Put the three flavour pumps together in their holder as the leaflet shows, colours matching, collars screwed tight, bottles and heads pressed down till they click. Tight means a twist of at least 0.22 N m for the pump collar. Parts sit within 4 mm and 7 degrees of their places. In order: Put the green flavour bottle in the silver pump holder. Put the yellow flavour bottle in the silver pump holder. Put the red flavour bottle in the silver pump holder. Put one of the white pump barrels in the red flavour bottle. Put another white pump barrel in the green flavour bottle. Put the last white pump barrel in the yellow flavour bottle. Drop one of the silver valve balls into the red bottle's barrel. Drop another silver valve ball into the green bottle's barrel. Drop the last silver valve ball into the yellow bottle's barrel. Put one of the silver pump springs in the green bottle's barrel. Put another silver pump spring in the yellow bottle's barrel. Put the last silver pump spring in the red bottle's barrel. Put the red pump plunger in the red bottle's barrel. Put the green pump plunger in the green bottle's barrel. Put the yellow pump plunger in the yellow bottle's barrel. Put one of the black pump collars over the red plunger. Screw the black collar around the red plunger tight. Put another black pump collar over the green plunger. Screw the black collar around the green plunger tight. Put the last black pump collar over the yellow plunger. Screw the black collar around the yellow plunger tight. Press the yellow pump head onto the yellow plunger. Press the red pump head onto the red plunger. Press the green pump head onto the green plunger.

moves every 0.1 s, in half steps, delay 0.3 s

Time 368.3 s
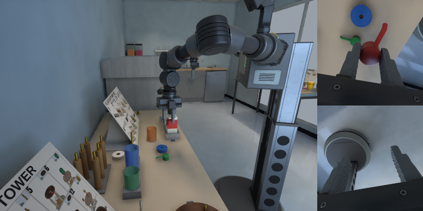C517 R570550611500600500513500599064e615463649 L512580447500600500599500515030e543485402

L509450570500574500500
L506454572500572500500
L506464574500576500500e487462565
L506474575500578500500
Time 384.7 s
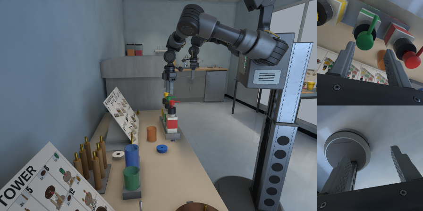C517 R570551612500600500513500599064e615463649 L517556507500600500532500405047e536464452

L527438407
L523446420e537464424
L516462444
L509476465
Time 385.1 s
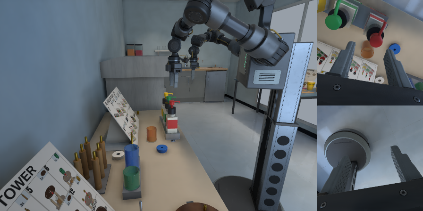C517 R570550611500600500513500599064e615463649 L522543487499600500532501405047e542455431

L504490482
hold
hold
hold
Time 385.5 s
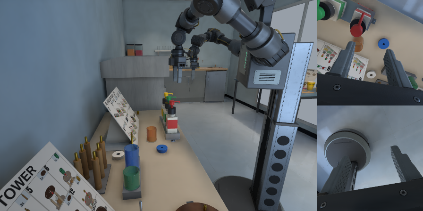C517 R570550611500600500513500599064e615463649 L524537478500600500532500405047e547451423

hold
hold
hold
hold
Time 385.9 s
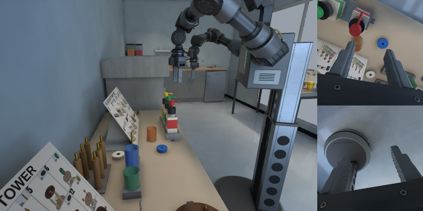C517 R570550611500600500513500599064e615463649 L524537478500600500532500405047e547451423

hold
hold
hold
hold
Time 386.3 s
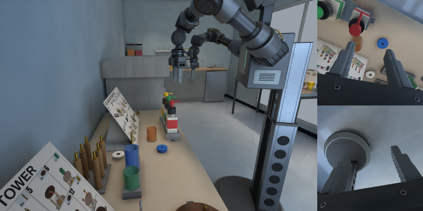C517 R570550611500600500513500599064e615463649 L524537478500600500532500405047e547451423

hold
hold
